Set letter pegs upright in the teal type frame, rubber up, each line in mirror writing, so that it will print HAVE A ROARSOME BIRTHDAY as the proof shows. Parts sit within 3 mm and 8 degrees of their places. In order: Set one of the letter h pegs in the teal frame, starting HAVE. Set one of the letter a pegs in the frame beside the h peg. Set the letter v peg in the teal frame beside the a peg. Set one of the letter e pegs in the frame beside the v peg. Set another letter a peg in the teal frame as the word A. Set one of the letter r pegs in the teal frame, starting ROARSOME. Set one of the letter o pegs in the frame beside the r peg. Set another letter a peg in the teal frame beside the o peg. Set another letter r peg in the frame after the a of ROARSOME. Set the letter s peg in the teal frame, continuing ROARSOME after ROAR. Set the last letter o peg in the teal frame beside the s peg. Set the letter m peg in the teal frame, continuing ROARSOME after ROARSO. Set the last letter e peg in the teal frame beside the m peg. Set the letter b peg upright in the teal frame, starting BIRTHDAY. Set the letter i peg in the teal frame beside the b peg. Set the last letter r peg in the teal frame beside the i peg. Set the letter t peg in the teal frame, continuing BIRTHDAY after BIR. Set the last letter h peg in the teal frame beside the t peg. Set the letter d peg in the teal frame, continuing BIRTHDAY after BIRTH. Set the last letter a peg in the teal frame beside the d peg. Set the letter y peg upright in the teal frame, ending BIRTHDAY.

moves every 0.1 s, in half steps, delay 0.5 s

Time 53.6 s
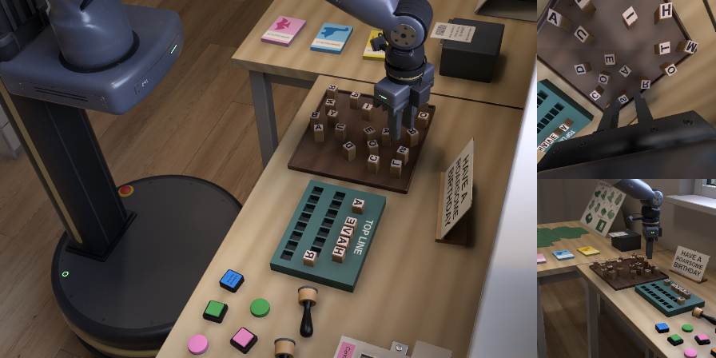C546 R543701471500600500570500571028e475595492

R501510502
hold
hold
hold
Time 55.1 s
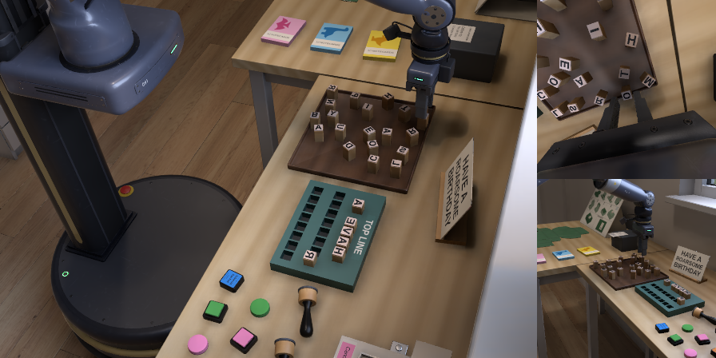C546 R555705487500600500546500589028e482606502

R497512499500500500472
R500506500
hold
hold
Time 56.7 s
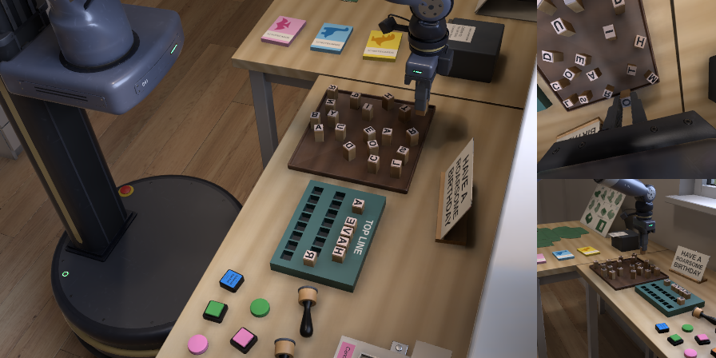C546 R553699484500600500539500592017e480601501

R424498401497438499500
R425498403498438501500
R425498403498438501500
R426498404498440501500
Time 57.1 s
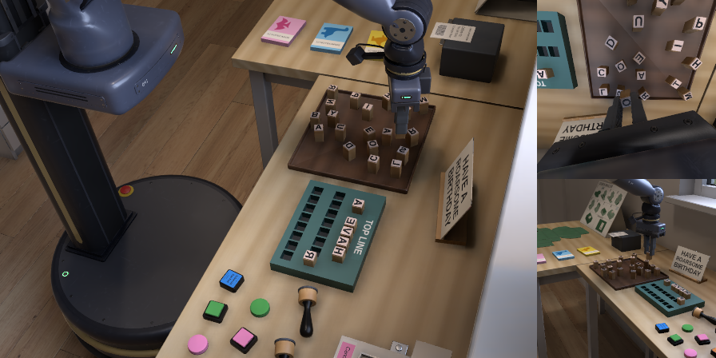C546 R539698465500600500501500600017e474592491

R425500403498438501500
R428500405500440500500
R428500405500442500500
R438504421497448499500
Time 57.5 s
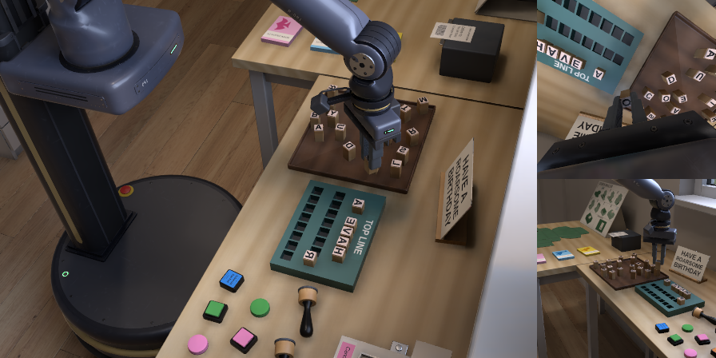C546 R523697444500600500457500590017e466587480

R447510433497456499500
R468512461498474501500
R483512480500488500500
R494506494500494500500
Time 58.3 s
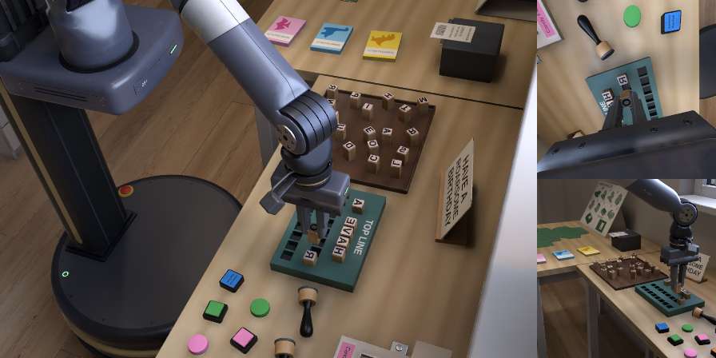C546 R498700411500600500408500540017e452589460

hold
hold
R499498503
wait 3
R497508502
R497516502
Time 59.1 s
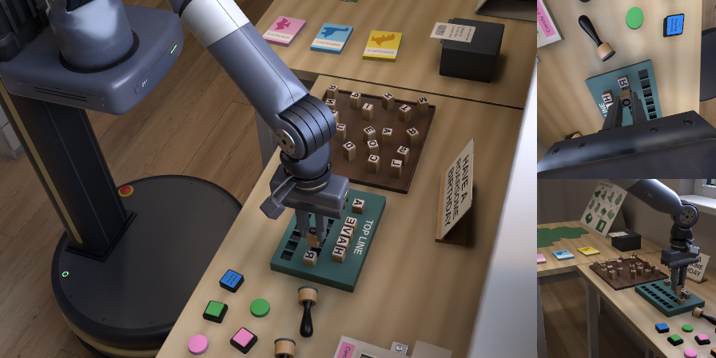C546 R497701411500600500408500538017e452590460

R498522501
R500522500
R498522501
R498516501
R498512501
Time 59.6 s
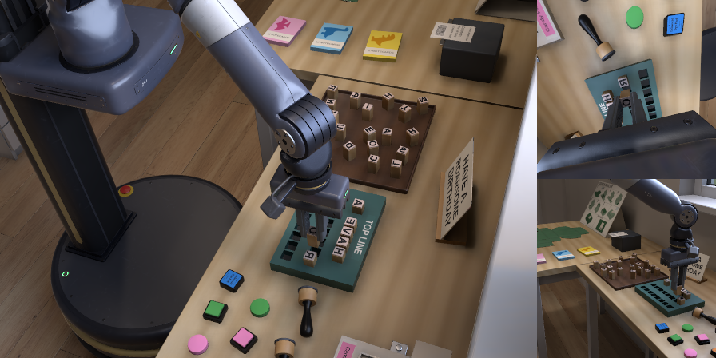C546 R497702411500600500408500538017e452590459

R498512501
R498512501
R498508501
R498504501
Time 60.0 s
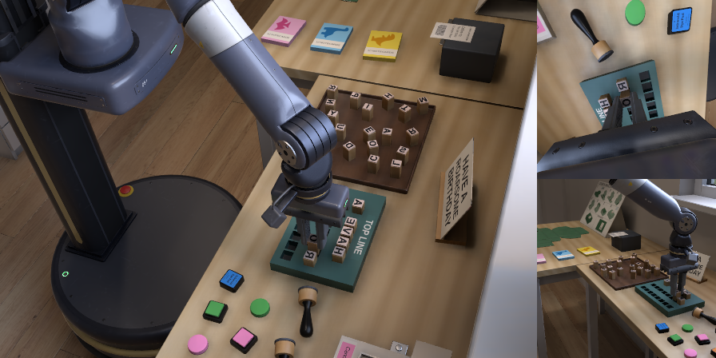C546 R497707411500600500408500538017e453594458

hold
hold
R498500501500500500511
hold
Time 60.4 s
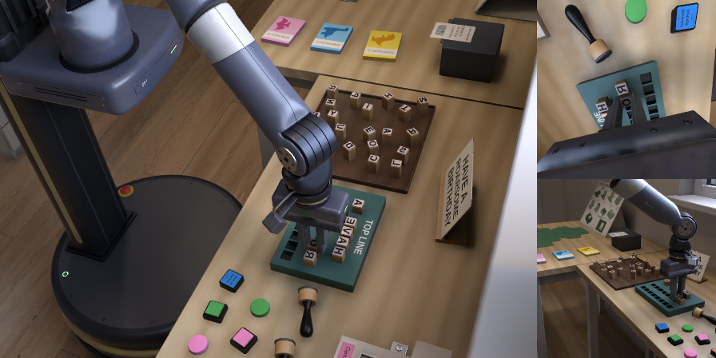C546 R497710411500600500408500538017e454596458

hold
hold
R498492501
R498480501
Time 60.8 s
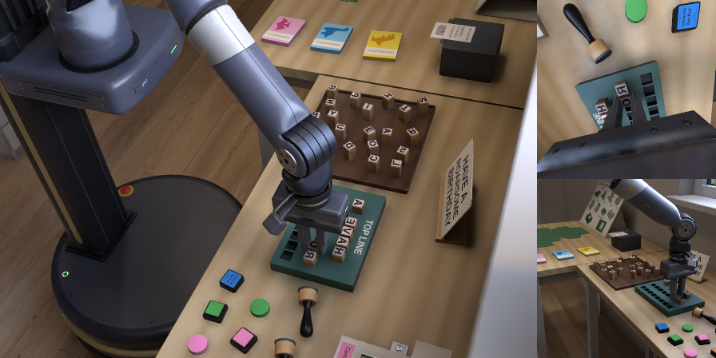C546 R497710411500600500408500538017e454596458

R498466504
R499452510499504498500
R502456527500514500500
R503474554500526500500
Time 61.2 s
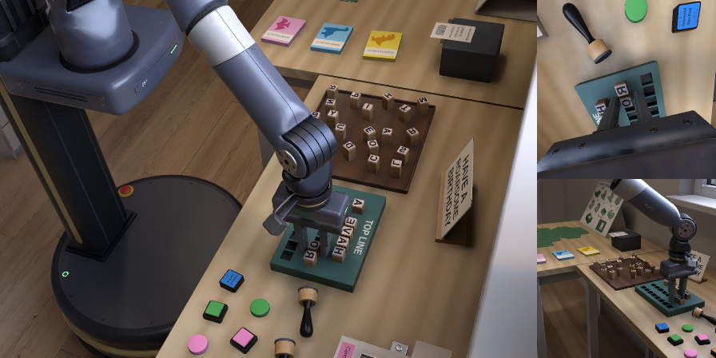C546 R497710411500600500408500538028e454596458

R505492585500540500500
R507496612500552500500
R509498627502560499500
R509498631502562499500
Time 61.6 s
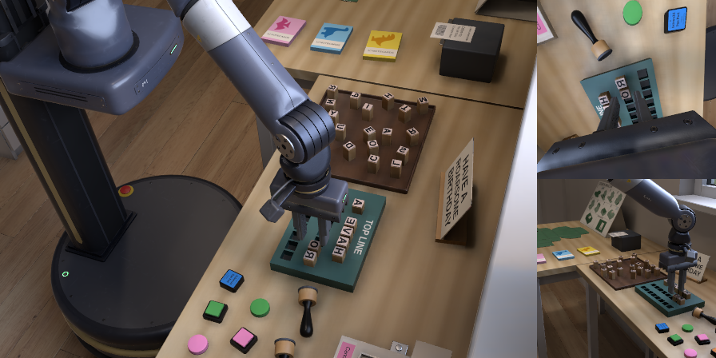C546 R497703412501600500409501540028e452591459

R509498634503564501500
R507498630503564501500
R508500629502564499500
R508500629500562500500
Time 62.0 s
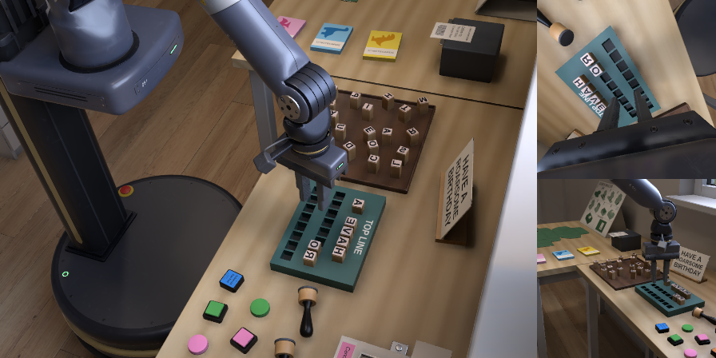C546 R499701432500600499426501567028e454582468

R507504612501554502500
R505512588503544501500
R503516556502530499500
R502518527502514499500
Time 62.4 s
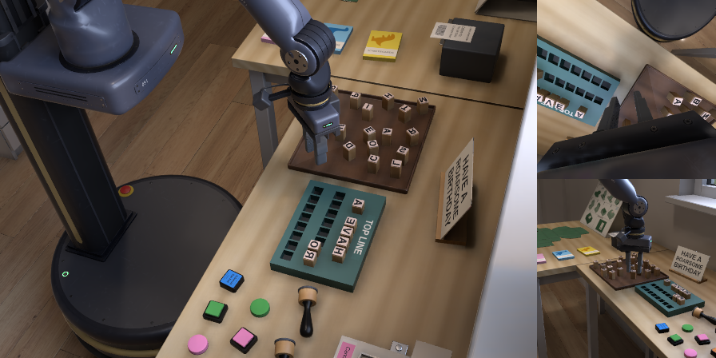C546 R501701460500600500465500594028e457574483

R499514510502506499500
R498506501
hold
hold
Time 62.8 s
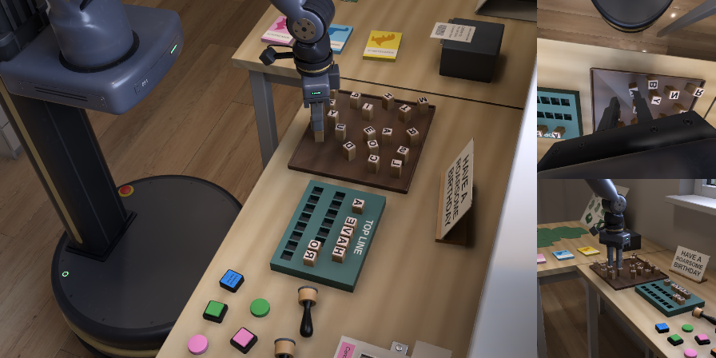C546 R503703482500600499501501600028e461571496

hold
hold
R499500498
hold
hold
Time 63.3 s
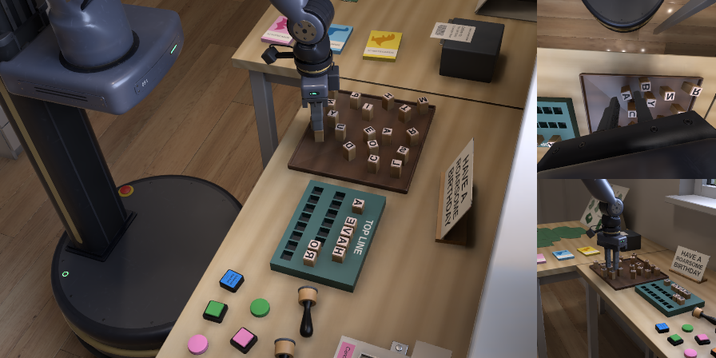C546 R503705484500600500505500600028e463573498

hold
R497506499
R499514498
R499520498
R498522501
R498518501
R500512500500500500472
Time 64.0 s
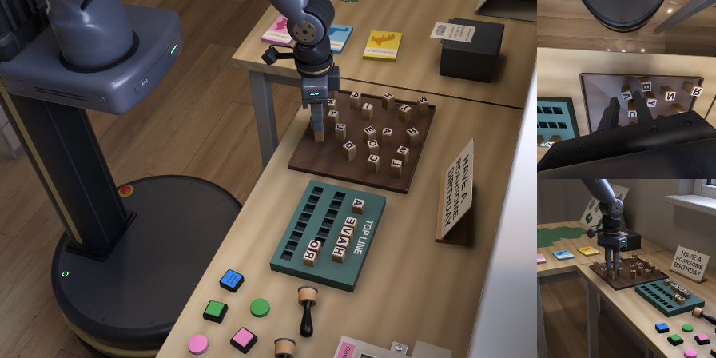C546 R503705484500600500505500600028e463573497

R499506498
R497502499
hold
R497498499
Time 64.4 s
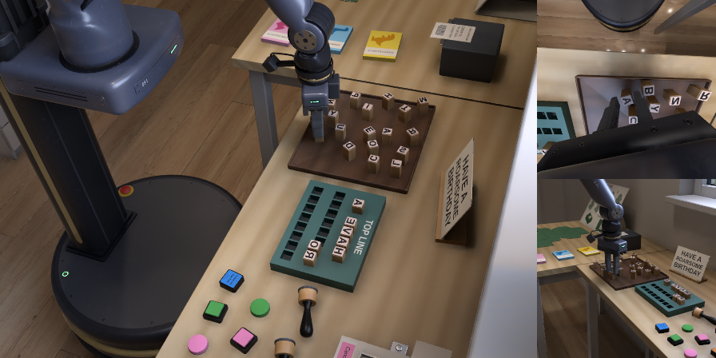C546 R503710484500600500505500600028e465576497

R497490499
R497476499
R497452499500502500500
R498432492500506500500
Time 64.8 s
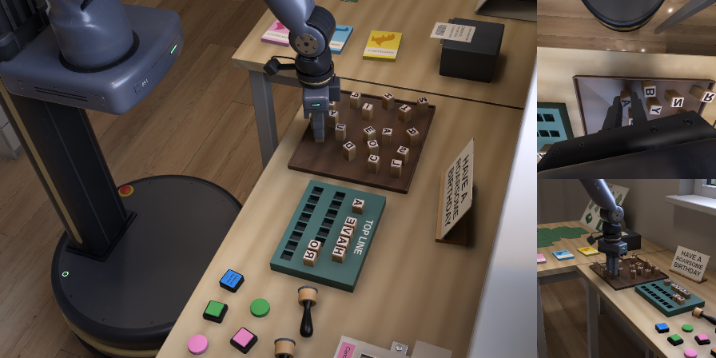C546 R503711484500600500505500600017e466577496

R496442470500522500500
R497466446500542500500
R497486419500566500500
R494494395500584500500
R492498382500594500500
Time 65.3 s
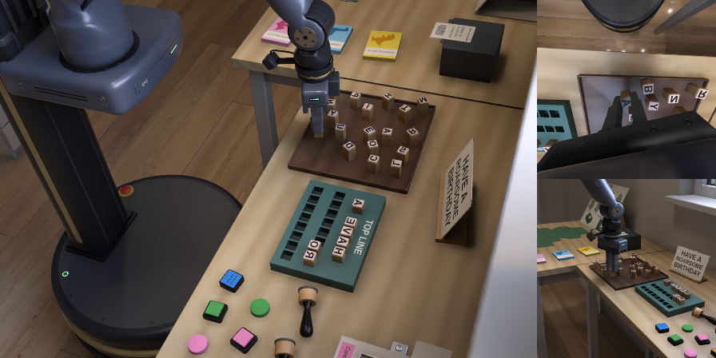C546 R503706484500600500506500600017e463574497

R491500381500596500500
R493500381500596500500
R492498379500596500500
R492498379499596498500
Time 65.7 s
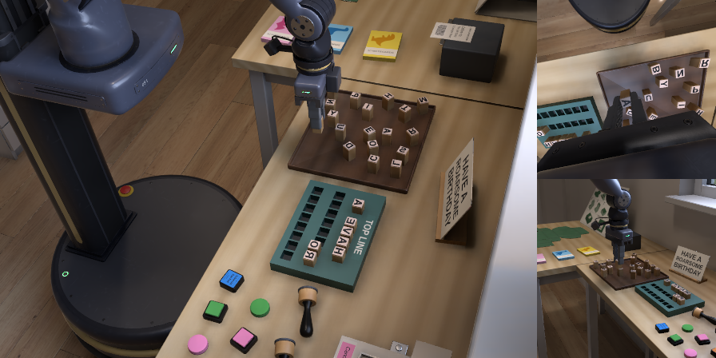C546 R503698473500600500535500594017e458570492

R493500384499592498500
R493506400500580500500
R494510418500568500500
R496512449498544501500
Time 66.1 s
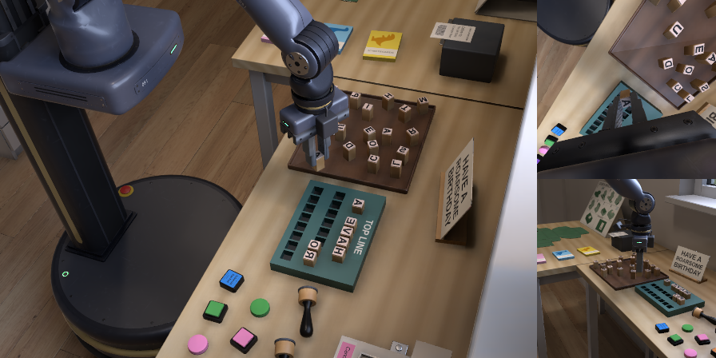C546 R501698448500600501588500548017e456575479

R498512476498522501500
R499508494
hold
R498498501499500498500
